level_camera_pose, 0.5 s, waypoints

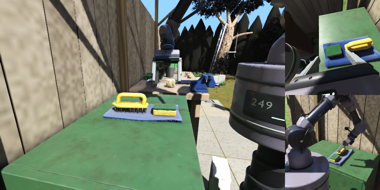R 106 105 645, -9 83 -56, -99 -1 15, 100. Camera 251, 0 26 96, 100 1 0
R526526411491583444401499515100

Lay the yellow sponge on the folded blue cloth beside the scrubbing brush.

R530517419491582443401499515110
